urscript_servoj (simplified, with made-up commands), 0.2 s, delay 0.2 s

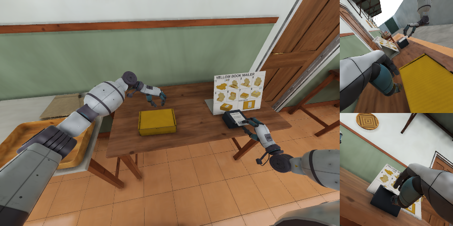R joints 47 88 -86 104 -86 -66 163, 548 -564 864, 86 4 -52, 52 3 86, 26, tips 21 35 153, 30 81 154, 6 81 155. L joints 79 25 -58 73 99 -67 -60, 784 -22 915, 0 -22 -97, 2 97 -22, 31, tips 21 -32 153, 30 -83 155, 6 -84 154. Torso joints 494. Base. Head -9 47. Camera 186 -12 1460, 67 -10 -73, -15 -99 0
right: servoj([0.8233, 1.5327, -1.4954, 1.8198, -1.4965, -1.1462, 2.8513])
right: rq_move(199)
right: set_thumb([0.021, 0.035, 0.153])
right: set_index([0.030, 0.081, 0.154])
right: set_middle([0.006, 0.081, 0.155])
left: servoj([1.3722, 0.4380, -1.0078, 1.2763, 1.7256, -1.1730, -1.0489])
left: rq_move(190)
left: set_thumb([0.021, -0.032, 0.153])
left: set_index([0.030, -0.083, 0.155])
left: set_middle([0.006, -0.084, 0.154])
set_torso([0.494])
set_base([0.000, 0.000, 0.0000])
set_head([-0.1503, 0.8218])

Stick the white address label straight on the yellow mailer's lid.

right: servoj([0.8288, 1.5050, -1.4821, 1.7917, -1.4987, -1.1484, 2.8502])
right: rq_move(219)
right: set_thumb([0.021, 0.040, 0.153])
right: set_index([0.030, 0.078, 0.154])
right: set_middle([0.006, 0.076, 0.155])
left: rq_move(189)
left: set_index([0.030, -0.084, 0.154])
set_base([0.000, 0.000, -0.0001])
